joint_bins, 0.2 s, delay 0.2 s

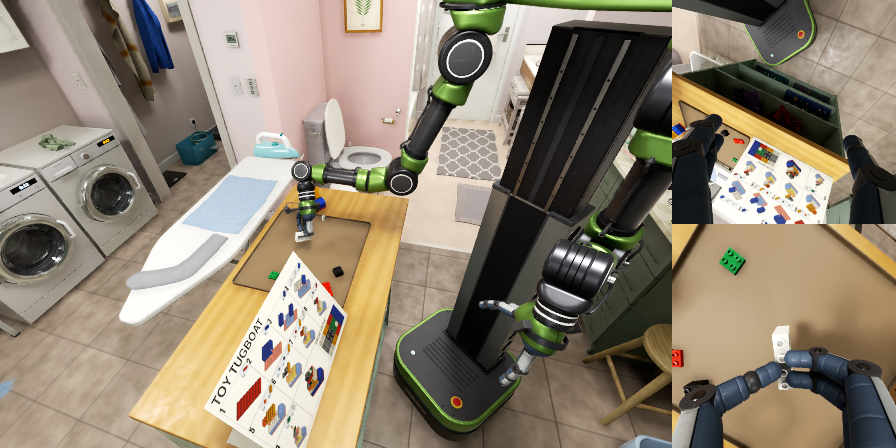R joints 45 12 82 38 -106 57, 462 -500 103, 20 -8 -98, -17 -98 4, 3, tips 0 -11 130, 12 9 130, -12 9 131. L joints 6 -16 142 -9 -101 -128, 360 211 265, 4 -40 -92, 56 77 -31, 126, tips 0 75 145, 12 -74 147, -12 -74 147. Torso joints 802. Base. Camera 787 325 880, -37 -66 -65, -84 54 -6

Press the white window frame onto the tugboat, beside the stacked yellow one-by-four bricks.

128 124 139 90 124 74 1 128 128 128 128 128 128 128 128 128 128 128 128 128 128 128 255 128 128 128 128 128 128 128 128 128 128 128 128 128
